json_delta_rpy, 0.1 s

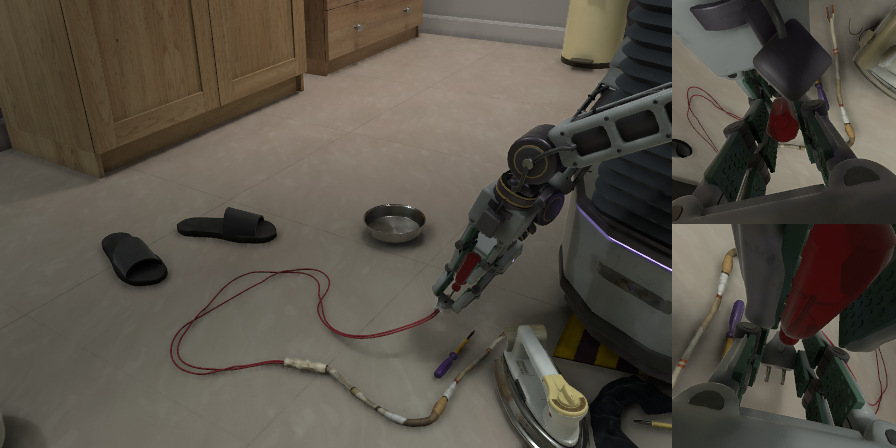R 486 -204 108, 81 3 -59, 30 -88 37, 33. L 476 -171 189, 18 -32 -93, -31 88 -37, 26. Camera 1084 489 756, -41 -77 -49, -88 48 -2

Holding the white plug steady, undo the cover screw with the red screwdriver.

{"right": {"grip": 0.01}, "left": {"grip": 0.00}}
